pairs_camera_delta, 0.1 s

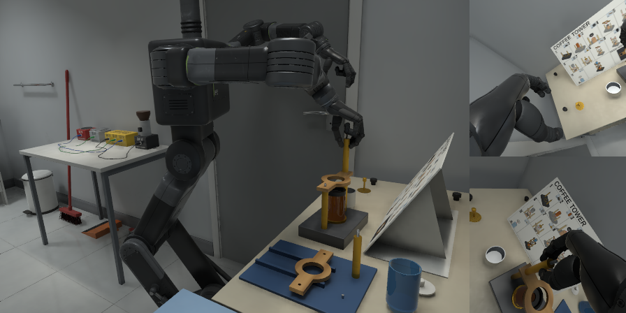R 340 -39 1004, 5 96 27, 99 -2 -10, 10, tips 15 33 124, 24 59 125, 7 59 125, -10 40 58, -21 40 53. L 385 -274 1244, 5 96 26, -86 -9 50, 70, tips 15 -4 124, 24 -89 126, 6 -90 126, -10 -40 66, -22 -39 59. Base. Camera 503, -5 -96 -27

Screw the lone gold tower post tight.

R: position x=+0 y=-1 z=-1 rotation rx=+1.3 ry=+27.9 rz=+7.8 grip=-10 thumb thumb_x=+1 thumb_y=+10 thumb_z=-3 index index_x=-1 index_y=-6 index_z=-2 middle middle_x=-1 middle_y=-6 middle_z=-3 ring ring_x=+0 ring_y=+1 ring_z=-1 little little_x=+0 little_y=+1 little_z=-1 | L: position x=+0 y=+0 z=+0 grip=+1 thumb thumb_x=+0 thumb_y=+0 thumb_z=+0 index index_x=+0 index_y=+0 index_z=+0 middle middle_x=+0 middle_y=+0 middle_z=+0 ring ring_x=+0 ring_y=+0 ring_z=-1 little little_x=+0 little_y=+0 little_z=+0 | base forward=+0 left=+0 turn_left=+0.0
